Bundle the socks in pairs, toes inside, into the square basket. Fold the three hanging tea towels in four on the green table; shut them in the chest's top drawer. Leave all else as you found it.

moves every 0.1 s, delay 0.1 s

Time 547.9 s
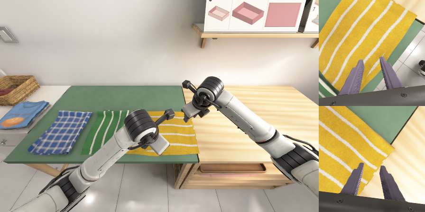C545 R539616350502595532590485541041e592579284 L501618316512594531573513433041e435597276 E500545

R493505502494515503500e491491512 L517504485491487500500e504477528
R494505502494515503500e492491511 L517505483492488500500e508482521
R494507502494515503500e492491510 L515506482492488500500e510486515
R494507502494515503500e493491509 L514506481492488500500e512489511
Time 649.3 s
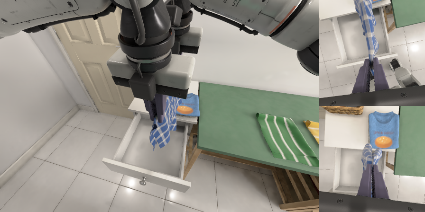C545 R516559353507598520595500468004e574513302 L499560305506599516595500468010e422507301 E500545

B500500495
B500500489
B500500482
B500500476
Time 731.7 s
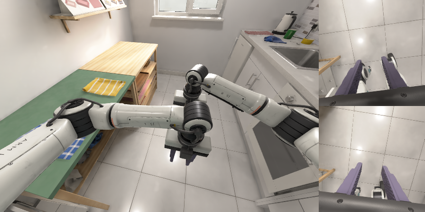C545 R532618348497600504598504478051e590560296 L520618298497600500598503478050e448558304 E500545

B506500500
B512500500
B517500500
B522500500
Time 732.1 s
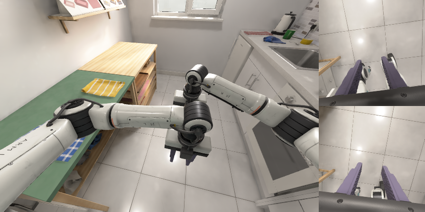C545 R531618348497600505598504478051e590560297 L520618298497600500598503478050e448558305 E500545

B527500500
B532500500
B537500500
B541500501
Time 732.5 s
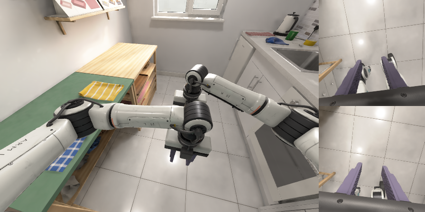C545 R531618348497600504598504478051e590560298 L520618298497600500598503478050e448558306 E500545

B545500501
B549500500
B553500500
B556500501
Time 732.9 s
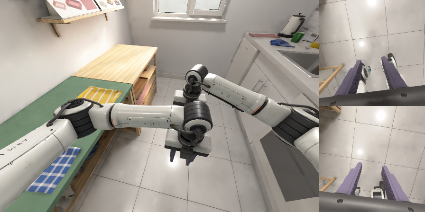C545 R531618348497600504598504478051e590560299 L520618298497600500598503478050e448558307 E500545

B560500501
B563500500
B565500500
B566500501
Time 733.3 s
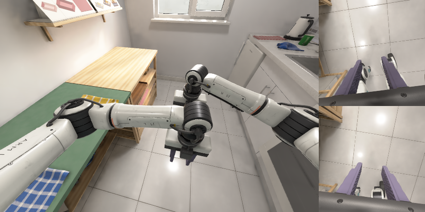C545 R531618348497600504598504478051e590560300 L520618298497600500598503479050e448558307 E500545

B568500501
B570500501
B572500500
B572500500
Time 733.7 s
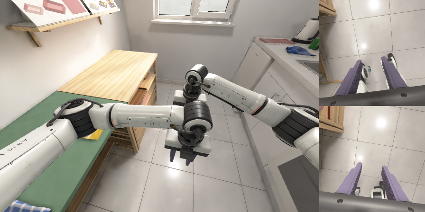C545 R531618348497600504598504478051e590560300 L520618298497600500598503479050e448558308 E500545

B572500501
B572500501
B572500501
B571500501
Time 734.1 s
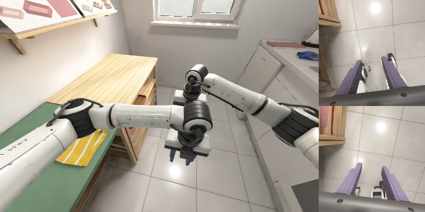C545 R531618348497600504598504478051e590560300 L520618298497600500598503479050e448558308 E500545

B570500501
B568500500
B566500500
B564500500
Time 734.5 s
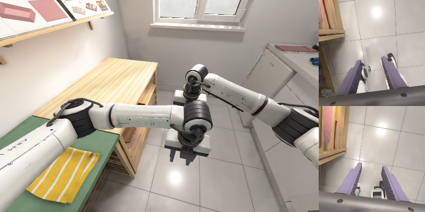C545 R531618348497600504598504478051e590560299 L520618298497600500598503478050e448558307 E500545

B562500501
B559500501
B555500501
B551500500
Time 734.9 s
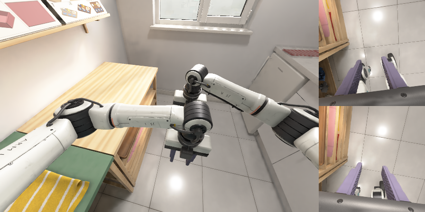C545 R531618348497600504598504478051e590560299 L520618298497600500598503478050e448558306 E500545

B547500500
B543500500
B539500501
B535500501
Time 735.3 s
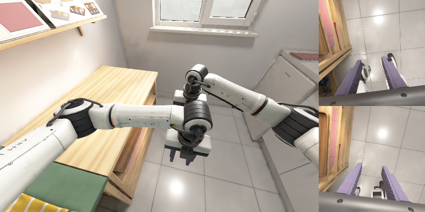C545 R531618348497600504598504478051e590560298 L520618298497600500598503478050e448558306 E500545

B530500500
B525500500
B520500500
B515500500
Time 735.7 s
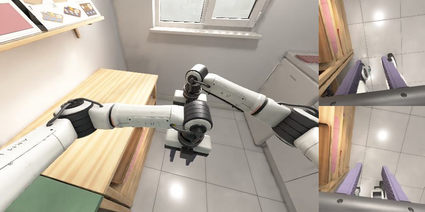C545 R531618348497600504598504478051e590560297 L520618298497600500598503478050e448558305 E500545

B510500500
B505500500
B501500502
B500500508
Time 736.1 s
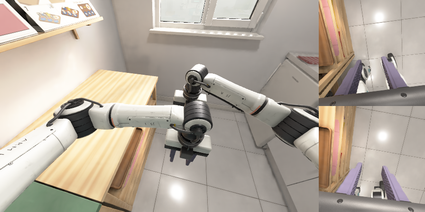C545 R531618348497600504598504478051e590560296 L520618298497600500598503479050e448558303 E500545

B500500514
B500500521
R499500500 L499500500 B500500528
B500500534
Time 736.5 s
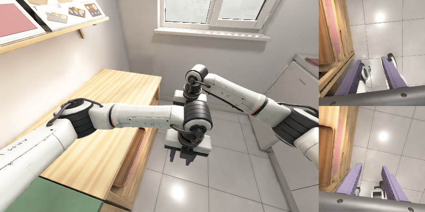C545 R531618348497600504598504478051e589560297 L520618298497600500598503478050e446558303 E500545

B500500540
B500500546
B501500551
R499500501 B501500556
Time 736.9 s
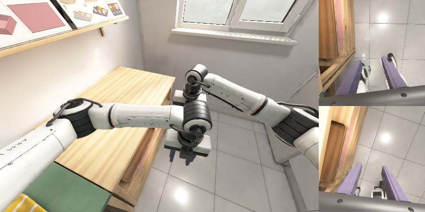C545 R531618348497600504598504478051e588560298 L520618298497600500598503479050e446558303 E500545

R499500501 B500500561
B499500566
L499500500 B500500570
B500500573
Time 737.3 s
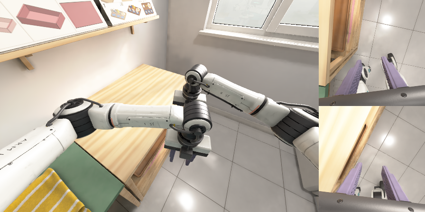C545 R531618348497600504598504478051e587560299 L520618298497600500598503479050e445558302 E500545

B500500575
B500500578
B500500580
B500500581
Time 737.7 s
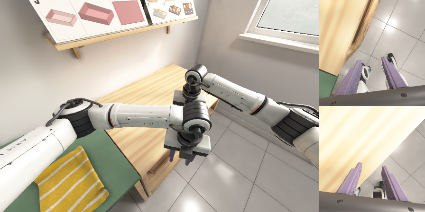C545 R531618348497600504598504478051e587560299 L520618298497600500598503478050e444558302 E500545

B500500582
B500500582
B500500581
B500500580
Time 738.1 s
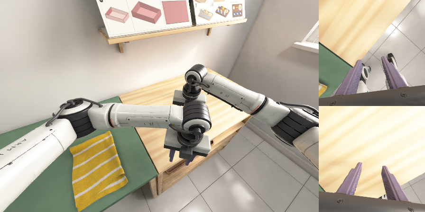C545 R531618348497600504598504478051e587560299 L520618298497600500598503479050e444558302 E500545

B500500579
B500500577
B500500575
B500500572
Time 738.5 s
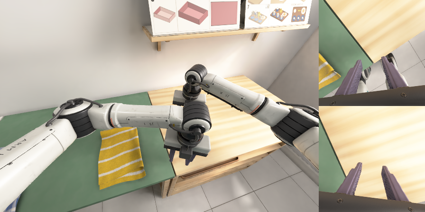C545 R531618348497600504598504478051e587560299 L520618298497600500598503479050e445558302 E500545

B500500568
B500500563
B500500559
B500500554
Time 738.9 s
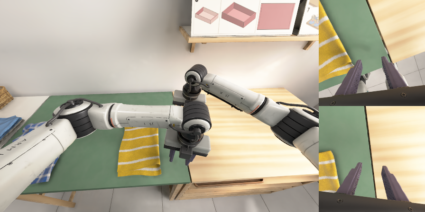C545 R531618348497600504598504478051e587560298 L520618298497600500598503479050e445558302 E500545

B500500549
L501500500 B500500543
B500500537
R501500500 B500500531
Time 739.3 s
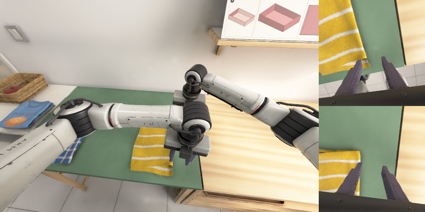C545 R531618348497600504598504478051e588560297 L520618298497600500598503479050e446558303 E500545

B500500525
B500500518
R501500499 B500500511
hold
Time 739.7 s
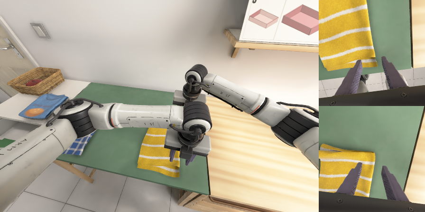C545 R531618348497600504598504478051e590560296 L520618298497600500598503478050e447558304 E500545

hold
hold
hold
R500508501 L498508497
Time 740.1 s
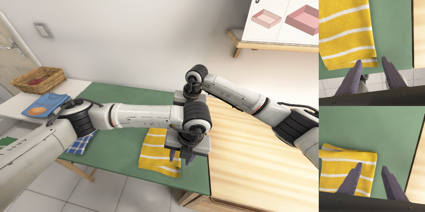C545 R531618348497600504598504478051e590560296 L520618298497600500598503478050e447558304 E500545

R499517502500500500497 L496517494500500500503
R499521502 L495520494
R499519501 L495519495
R500517501 L497517496
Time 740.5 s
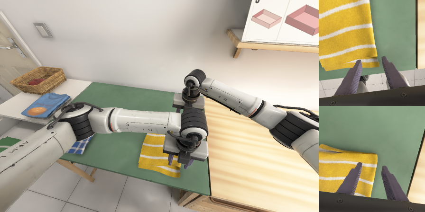C545 R531625348497600504598504478051e589563295 L518625296497600500598503479053e445562302 E500545

R500515501 L499514499
R500514500 L500514500
R500513500 L500513500
R500510500 L500510500
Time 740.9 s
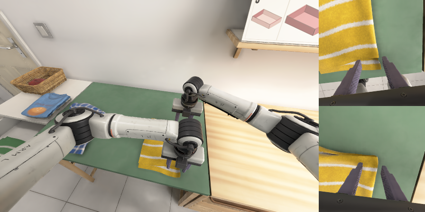C545 R531632348497600504598504478048e588566294 L518632295497600500598503478053e445565301 E500545

R500507500 L500507500
R500506500 L500506500
R500505500 L500505500
R500503500 L500503500
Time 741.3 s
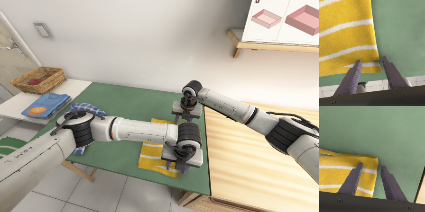C545 R531635348497600504598504478048e588567294 L518635295497600500598503478053e445566301 E500545

hold
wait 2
R500501500 L500501500
R500502500 L500502500
L500503500
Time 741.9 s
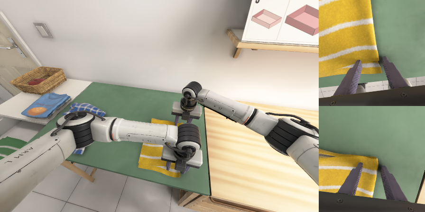C545 R531636348497600504598504478048e588567294 L518636295497600500598503478053e445566301 E500545

R500502500 L500503500
hold
R500502500
hold
R500503500
hold
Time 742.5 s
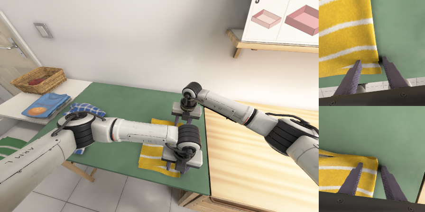C545 R531636349497600504598504478047e588567294 L518636295497600501598503479053e445566301 E500545

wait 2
R500503500500500500495 L499502500500500499492
R499503500
R498503500499500499489 L497503501499500499486
R498503500 L496503501
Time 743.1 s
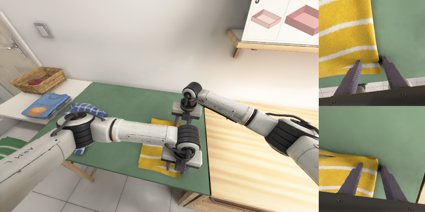C545 R530636349496600504598504479037e587567294 L517636296497600501598503479040e444566301 E500545

R499503500500500499494 L498502500499501499492
R499503500 L498503500
R499503500500500500493 L498503500500500499493
R499504500 L497502500
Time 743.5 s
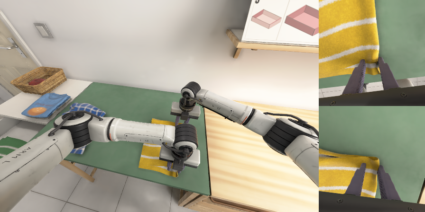C545 R530636349497600504598504478025e587567294 L516636296498600501598503478026e443566301 E500545

R498504500500500500492 L497503500499500499493
R497504500 L497503501499500500500
R495504500500500500492 L497503501499500500493
R495504500 L496503501
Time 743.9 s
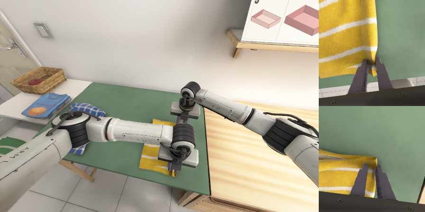C545 R530636349497600505598504478015e586567295 L515636296498600501598502478013e441566301 E500545

R495504500499500500493 L496503501500500500495
R495503500 L495503501
R495505500500499501495
R496504500500499501495
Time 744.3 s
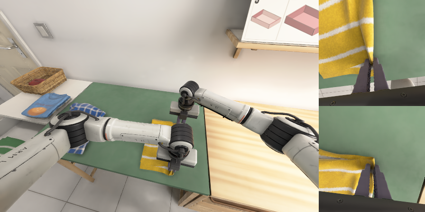C545 R529635350498600504598503478007e585567295 L514636296498600501598502478008e440566301 E500545

R496505499500500501500
L497503500
R496505498
R496505498
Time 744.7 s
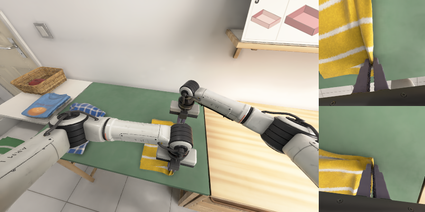C545 R529635350498600505598503478006e585567295 L514636296498600501598502478008e440566301 E500545

L498504500
R497505498
R497505498 L498503500
R497505498499500501490
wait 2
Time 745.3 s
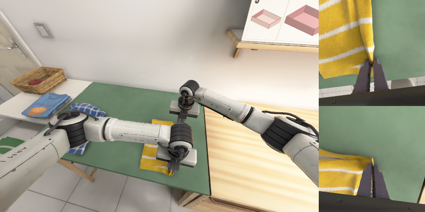C545 R529634350497600505597504478005e585566295 L514636296498600501598502478008e440566301 E500545

R498505497
R500506497
R501506497
L498504500
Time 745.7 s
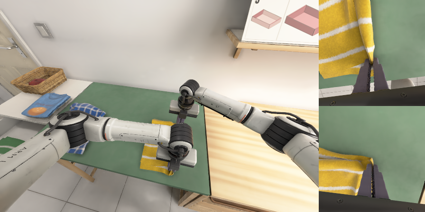C545 R528634350496600505597505478003e585566295 L514636296498600501598502478008e440566301 E500545

R501505498
L498503500
hold
hold
hold
hold
L498504500
hold
L498503500
hold
hold
hold
L498504500
hold
L498503500
hold
hold
hold
L498504500
hold
L498503500
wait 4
L498504500
hold
hold
R501506498 L498503500
hold
hold
R501505497
L498504500
hold
hold
L498503500
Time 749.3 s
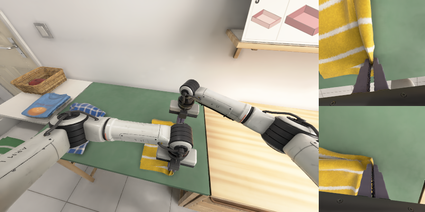C545 R528634350496600505597505478003e585566295 L514636296498600501598502478008e440566301 E500545

R501505498
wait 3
R501503498499499499500 L498502500499499501500
R501501498498499499500 L498500500498499501500
R501501498 L498499500
R502501499 L499499500
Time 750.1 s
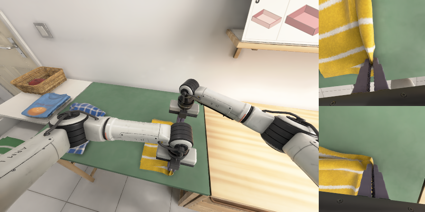C545 R528633349497600504598504479003e585566295 L514636296498600500598502479009e440566301 E500545

L500499500500500501500
R501501499
hold
R501501500
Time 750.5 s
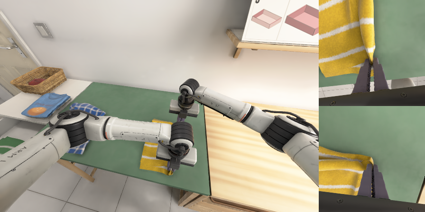C545 R528633349497600503598504479003e585566295 L513635296497600500598503479009e441566301 E500545

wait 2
R498497500 L501496499
R496494501 L502491499
R494491501501500500500 L502488499
R494490501 L501488499501501500500
R496489501501500499500 L500487500
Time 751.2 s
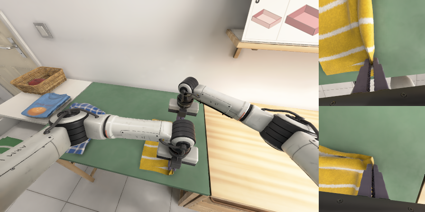C545 R527630349497600504598503479003e584565296 L514631296497600500598503478009e441564302 E500545

R497488501502500499500 L499486501
R498488501 L499487500
R499489501501500500500 L499488500
R499490500501500500500 L498488501
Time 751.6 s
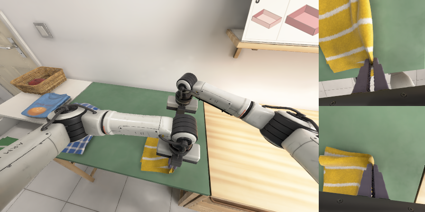C545 R525625350499600506598503479003e584562297 L514625296497600501597503478009e441561303 E500545

R499491500501500500500 L498490501
R500494500501500500500 L499495500
hold
L500500500
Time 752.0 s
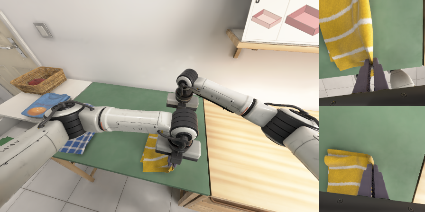C545 R525622350499600508598503479003e584561298 L513622296497600501597503478009e441560304 E500545

hold
R499499500 L500499500
R498492500501500500500 L499492500501500500500
R498484501502500499500 L498484500502500499500
R498480501 L497479501
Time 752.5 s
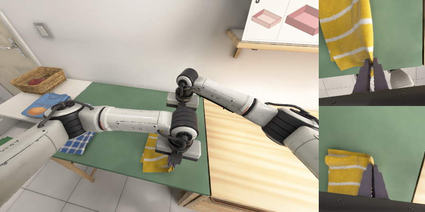C545 R525619350499600509598503479003e584560298 L513619296497600502597503478009e440558304 E500545

R496478501501501499500 L497478501502499499500e495483505
R496476501502501498500 L496477501502500498500e493476506
R496475501503500498500 L495475501502500498500e492477505
R495475501 L496474501502500499500
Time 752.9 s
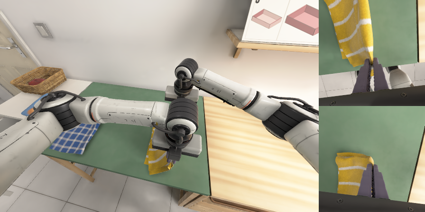C545 R523609350502599512598501478003e583555300 L511609296500600505598501478009e437549306 E500545

R494474501502500499500 L496474500502500499500e495479503
R494474501e494482506 L494474501502500499500e493473503
R494474501501500499500e496477506 L493474501502500500500e493474502
R494475502e497473505 L494475501502500500500e494474502
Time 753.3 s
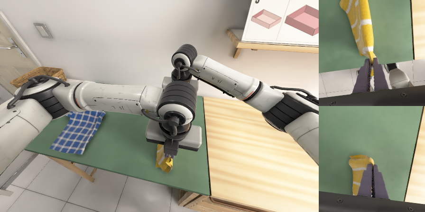C545 R521598351503599514598500478003e581547303 L509597297502600509598500478009e435539308 E500545

R494475502501500500500e496475504 L494476502502500500500e494472499
R493476502e495480503 L494476502502500500500e494476499
R493478501501500500500e496479502 L493477501502500500500
R494480501501500500500e496479502 L493480501
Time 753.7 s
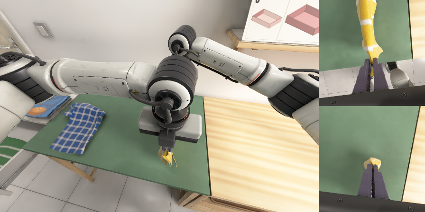C545 R518587351503599515598500478003e578537304 L506586298502599512598500478009e432529307 E500545

R494483502501500500500e495485501 L494483501501500500500e493485498
R496490501 L497490501e495487498
hold
hold
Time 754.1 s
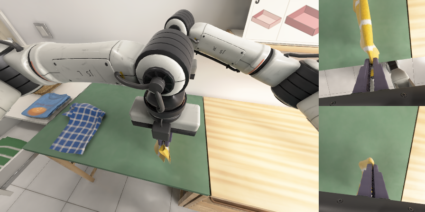C545 R516580352504599517598500478003e577533305 L504580298502599513598501478009e430524306 E500545

R501500501
hold
R501500501500501500500 L498500501500501500500
R503500502501505501500 L493500503501504500500
